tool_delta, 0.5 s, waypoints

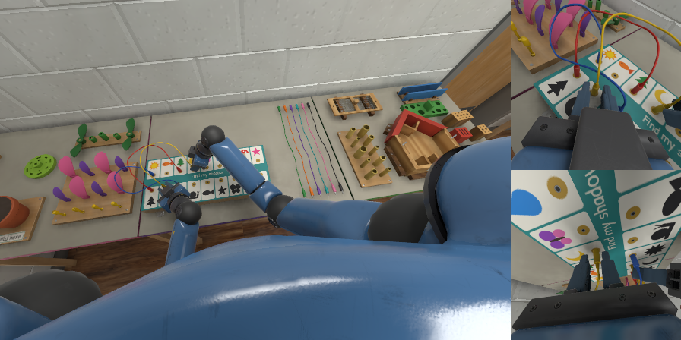R -248 691 377, -51 86 1, -1 0 -100, 23. L -351 696 277, -66 50 57, 65 -1 76, 23. Base. Camera 768, 0 89 46, 100 0 0

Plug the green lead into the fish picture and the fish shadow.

R493470437497501481500 L514533428485506511501 B500500500
